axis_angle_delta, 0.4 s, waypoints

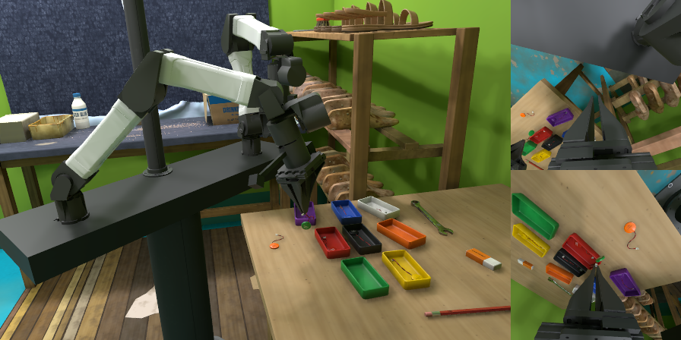R 487 15 84, 25 27 -93, -97 3 -25, 3. L 203 218 164, 0 0 -100, -33 94 0, 8. Camera 946 -594 449, -66 67 -34, 73 68 -5

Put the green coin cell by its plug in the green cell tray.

right position: 14.3 -6.2 -0.3; rotation: -0.09 -0.98 0.16 18.1; gripper: 0.0
left position: 0.0 0.0 0.0; rotation: -0.18 -0.62 0.76 0.1
